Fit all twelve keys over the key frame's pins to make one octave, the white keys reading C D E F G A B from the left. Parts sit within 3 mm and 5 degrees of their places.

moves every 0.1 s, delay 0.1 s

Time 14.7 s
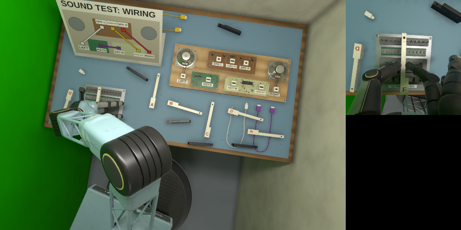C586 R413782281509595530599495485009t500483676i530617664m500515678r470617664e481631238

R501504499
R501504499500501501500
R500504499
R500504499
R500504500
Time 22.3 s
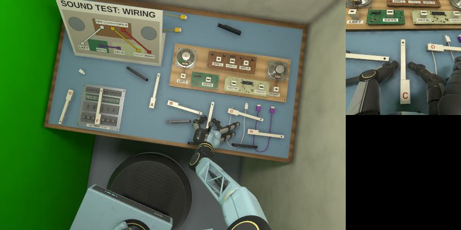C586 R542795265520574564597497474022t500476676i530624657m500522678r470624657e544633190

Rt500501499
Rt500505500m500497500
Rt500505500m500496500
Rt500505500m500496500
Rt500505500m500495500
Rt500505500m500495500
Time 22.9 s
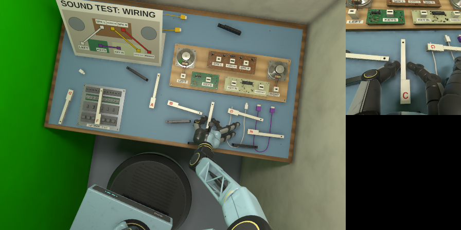C586 R542795265520574564597497474013t500481676i530624657m500518678r470624657e544633190

Rt500505500m500495500
Rt500502499i500499501m500497499r500499501
Ri500496504r500496504
R500497501i500494505r500495504
R500491500i500495504
R499487500r500497502
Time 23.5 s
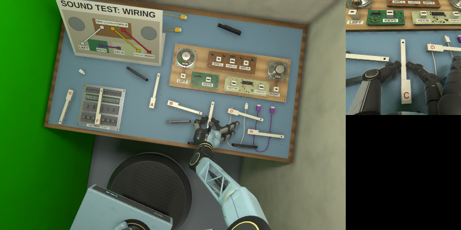C586 R542794265520574564597497474010t500483676i530620661m500516678r470620661e543632190

R498485500i500497502r500497503
R493483503
R485479506
R474481515500499500500i500499501r500502499
R466487526
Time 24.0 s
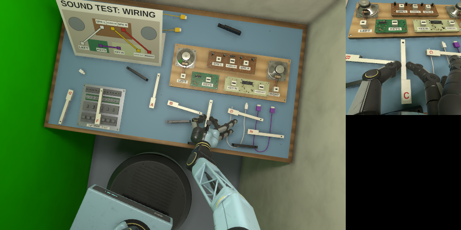C586 R537784267520574564597497474010t500483676i530616664m500516678r470617664e535624187

R461494533500499500500
R459498533
R455500527499499500500
R451500521
R448499516500499500500
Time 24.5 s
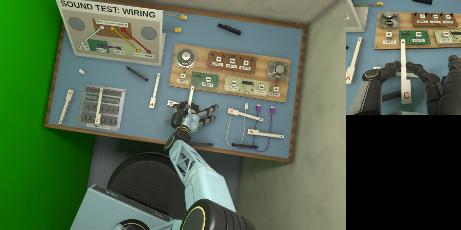C586 R515782283518575564597497476010t500483676i530616664m500516678r470618663e521621203

R447500512
R447500509
R447500508500499500500
R447500507
R446500506500499500500
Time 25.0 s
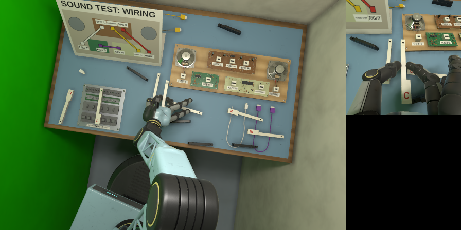C586 R486782289517574564597497477010t500483676i530616664m500516678r470618663e504621217

R446500505
R446499504500499500500
R446499501
R446500498500499500500
R446500495
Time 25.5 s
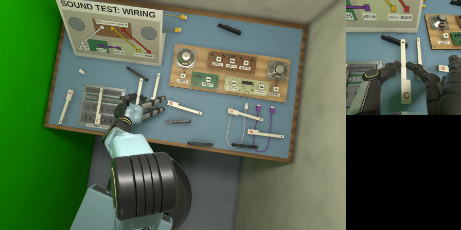C586 R457782290517574565598497479010t500483676i530616664m500516678r470618663e486622227

R447500492500499500500
R448500489
R448500487499499500500
R447500486
R448500486500499500500
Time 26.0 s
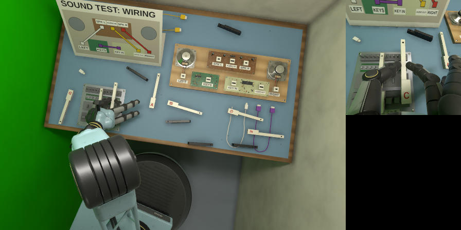C586 R428782285516575564598496480010t500483676i530616664m500516678r470618663e467625233

R450500490500498500500
R453500496
R459500500
R467500502
R476500503
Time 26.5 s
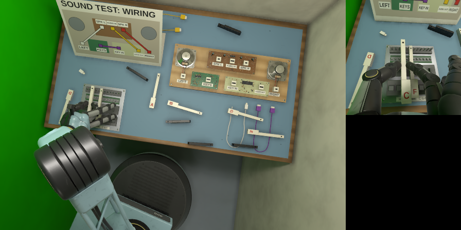C586 R403782282515575565598496482010t500483676i530616664m500516678r470618663e450629237

R483500502
R489502502500499500500
R492505501
R495505501
R498503500
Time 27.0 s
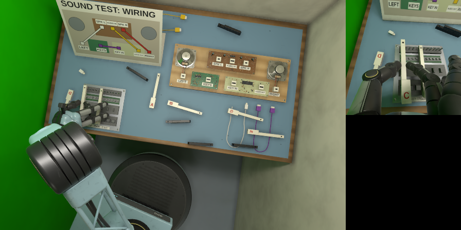C586 R395784283515575565598496482010t500483676i530616664m500516678r470618663e444632239

hold
hold
hold
R500501500501501502500
R500502500501502503500
R500503500
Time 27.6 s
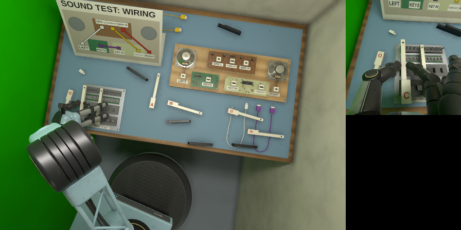C586 R395784283514575565598497482010t500483676i530616664m500516678r470618663e444633240

R500503500500501500500
R500504500
R501504500
R501504500
R500505499
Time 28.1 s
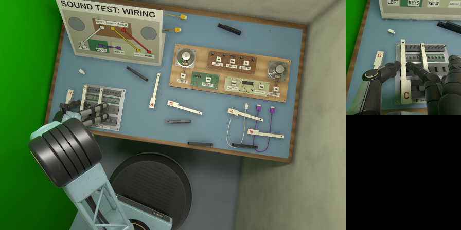C586 R395786283515575565598498480010t500483676i530616664m500516678r470618663e444635242

R500505499
R500505500
R500504500
R500503500
hold
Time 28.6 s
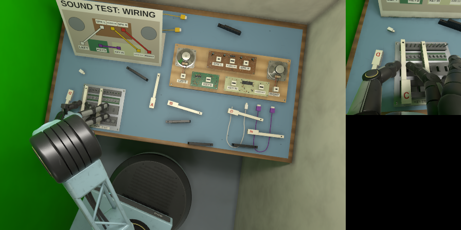C586 R395789283515575565598498480010t500483676i530616664m500516678r470618663e443637243

hold
hold
Rt500501500m500498499r500501499
Rt500501500m500499500r500501500
Rt500499500m500501500
hold
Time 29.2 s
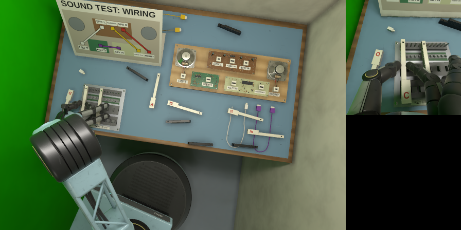C586 R395789283515575565598498480011t500483676i530616664m500516678r470618663e443637244

Rt500498500m500501500
Rm500502500r500499501
Rt500496500i500501500m500503500r500500501
Ri500505496m500502500r500503497
Ri500506495r500505496
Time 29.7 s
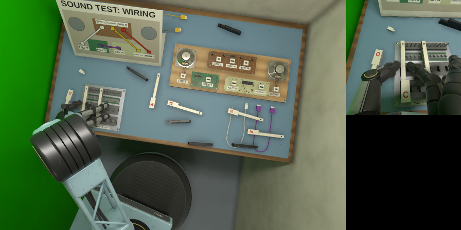C586 R395789283515575565598498480016t500480676i530616664m500519679r470618663e443637244

Ri500506495
Ri500505496
Rr500505496
hold
hold
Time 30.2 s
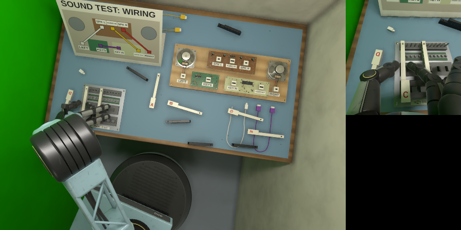C586 R395789283515575565598498480019t500478676i530624657m500520679r470622659e443637244

R500497500
R500493500
R502489499500501500500
R505487499500502500500
R512488500500505500500
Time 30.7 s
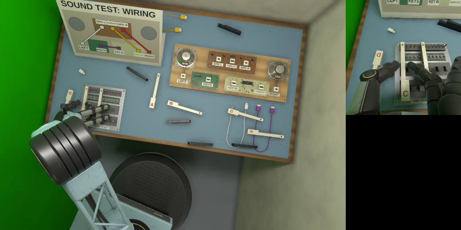C586 R395787283515575565598498479019t500478676i530624657m500520679r470624657e443635242

R520490500499509500500
R529493500499512500500
R536496500499515500500
R541498500498518500500
R543499500498519500500
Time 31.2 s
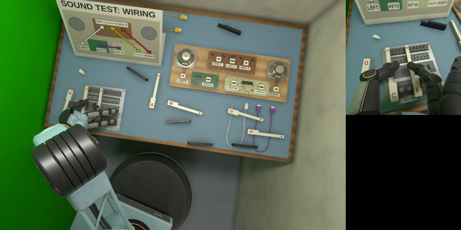C586 R408782283526575560593499462019t500478676i530624657m500520679r470625657e448630238

R543499499498518500500e519497499
R543500499498518501500
R544500500498519501500
R543500500499519500500
R543500500499518500500
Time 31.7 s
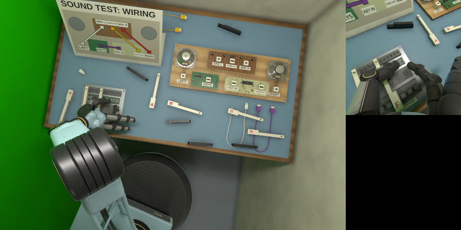C586 R432782282543578546574498433019t500478676i530624657m500520679r470625657e458628236

R544500500498518501500
R544499500498519501500
R544499500499519501500
R544500500499518501500
R544500499499518501500
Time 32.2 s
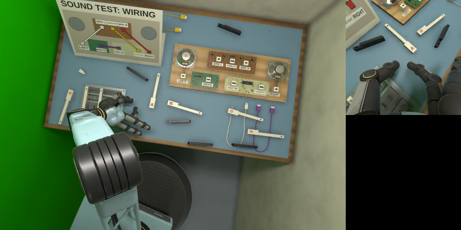C586 R456782282554580527547498412019t500478676i530624657m500520679r470625657e469626235

R544500500499518501500
R544500500499518501500
R544500500499518501500e527503498
R544499500499518501500
R545500500499518502500
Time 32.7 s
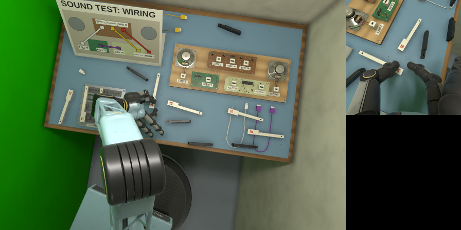C586 R480782281558581506515497401019t500478676i530624657m500520679r470625657e482627233

R545500500500519502500
R543499500500518501500
R539500500500516501500
R533501499500513501500
R526503499500510501500
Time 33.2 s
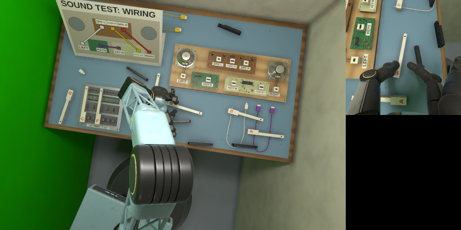C586 R503782281554583487481496402019t500478676i530624657m500520679r470625657e495629231

R519504500500507500500
R513506500500505500500
R508507500500503500500
R504509500500502500500
R501508500
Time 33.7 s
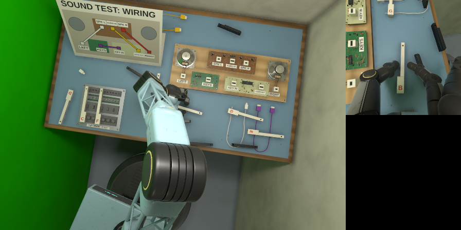C586 R513785280551584480469496405019t500478676i530624657m500520679r470625657e500632232

hold
hold
hold
hold
R499505500t500498500m500502500
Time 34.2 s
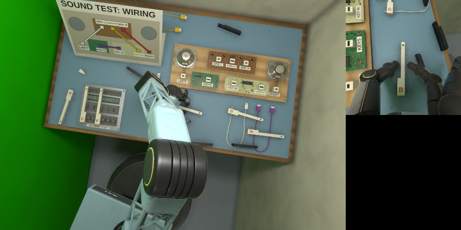C586 R513787280551584479468496405019t500478676i530624657m500520679r470625657e501633233

R498510499
R499513500
R500514500
R500512500
R500509500
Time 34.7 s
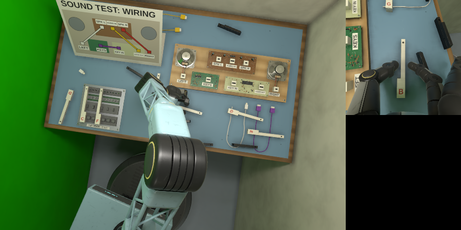C586 R513792280551584479468496405022t500476676i530624657m500522679r470625657e501637236

hold
hold
hold
Rt500504500m500495500
Rt500506500m500494500
Rm500494500
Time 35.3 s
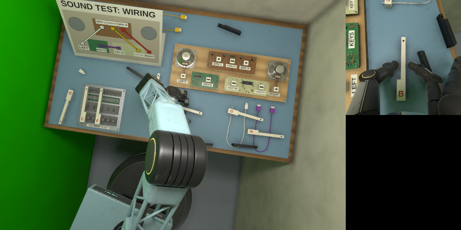C586 R513794280551584479468496405021t500477676i530624657m500521679r470625657e501638238

Rt500506500m500494500
Rt500506500m500494500
Rt500501499m500497499
Rt500502499i500498501m500495498r500497502
Ri500497503r500496503
R500498500i500497503m500496498r500494505
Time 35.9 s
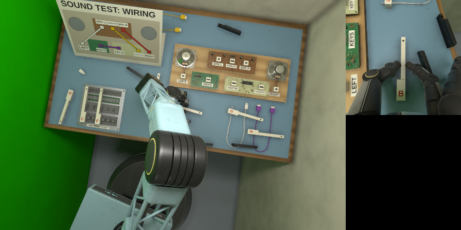C586 R513794280551584479468496405009t500482676i530623658m500514679r470623658e501638237

R500493499i500494505r500495504
R500488499i500498502
R499485500500499500500
R495483500500497500500
R488482499500493500500m500497499r500499501
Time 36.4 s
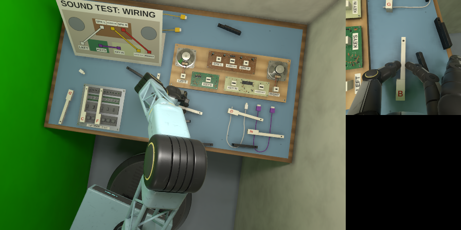C586 R512790280551584480469496405009t500482676i530618663m500514678r470617663e500635235

R481482499500488500500
R474486499500485500500
R471491499500483500500
R470495498499482500500
R470497498500482500500
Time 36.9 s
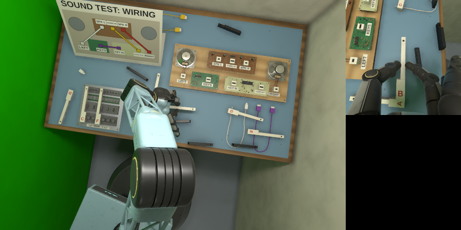C586 R501782280554584492491496400009t500482676i530619662m500514678r470616664e493627229

R470499498500482500500
R470500498500482500500
R470500498500481500500e490495498
R470500498500481500500
R471500498500482501500
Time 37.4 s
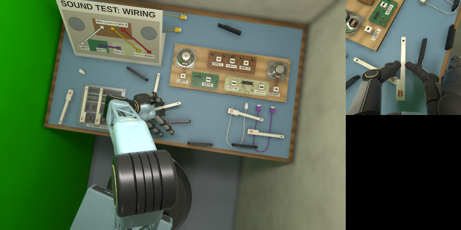C586 R485781279554584511526496404009t500482676i530619662m500514678r470616664e486623228

R470500499500482501500
R471499499500482500500
R471500498500482500500
R471500498500481501500
R471500499500481501500
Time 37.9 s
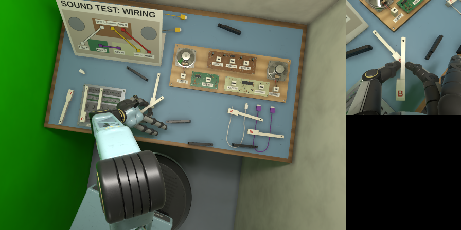C586 R469781279547584528557495418009t500482676i530619662m500514678r470616664e479621227

R471500498500482500500
R471500499500482500500
R471500499500482500500
R471499499500482501500
R471499499500481501500
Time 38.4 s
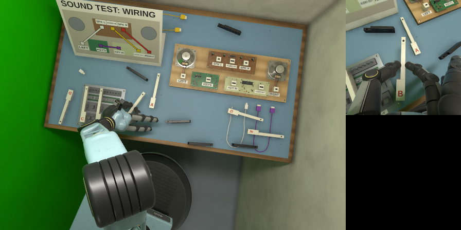C586 R453781279535584542582495443009t500482676i530619662m500514678r470616664e475620226

R473500498500482500500
R474500499500484500500
R478500499500486500500
R483500499500489501500
R488500499500491501500
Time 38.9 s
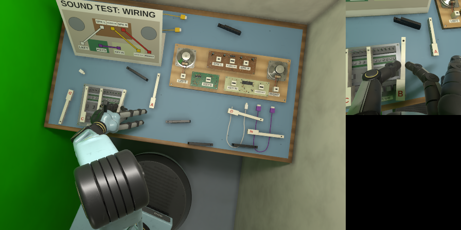C586 R438781278520584550595494471009t500482676i530619662m500514678r470616664e472619226

R492501500500494501500e504502502
R494503500500496500500e504504505
R495505500500497500500
R496505500
R499502500500499501500
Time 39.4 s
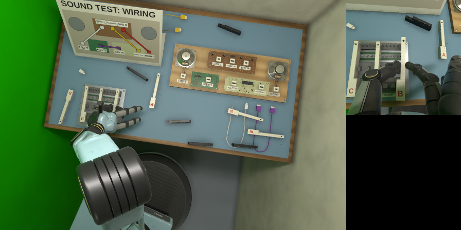C586 R433782278514584552598495482009t500482676i530619662m500514678r470616664e472621228

hold
hold
hold
R500502500500499502500
R502504499500499503500
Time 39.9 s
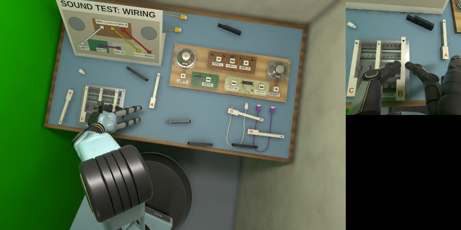C586 R432783278513584552598496482009t500482676i530619662m500514678r470616664e473621228

R502505499500499503500
R500504499
R500503499
R500503500
R500504500
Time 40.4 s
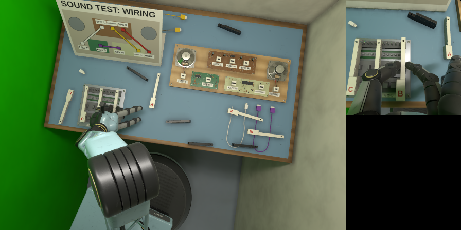C586 R433785278509585553599499484009t500482676i530619662m500514678r470616664e476623230

R500505500
R500505500
R500505500
R500505500
R501505500
